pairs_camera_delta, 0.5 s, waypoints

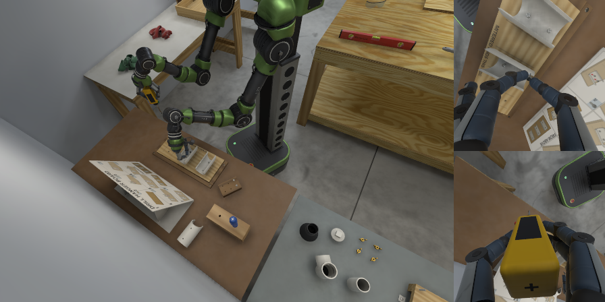R -408 -296 1177, 12 50 86, 99 -16 -5, 35, tips 0 -26 144, 12 26 146, -12 27 146. L -219 20 1109, 12 51 85, -12 86 -49, 41, tips 0 9 146, 12 -10 147, -12 -89 139. Base. Camera 1907, -11 -50 -86

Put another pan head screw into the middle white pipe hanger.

R: position x=+0 y=-1 z=-1 grip=-15 thumb thumb_x=+0 thumb_y=+32 thumb_z=-13 index index_x=+0 index_y=-31 index_z=-14 middle middle_x=+0 middle_y=-27 middle_z=-10 | L: position x=-26 y=+9 z=+57 rotation rx=+0.3 ry=+0.1 rz=+0.8 grip=-15 thumb thumb_x=+0 thumb_y=-2 thumb_z=-1 index index_x=+0 index_y=+4 index_z=-2 middle middle_x=+0 middle_y=+1 middle_z=+0 | base forward=+0 left=+0 turn_left=+0.0
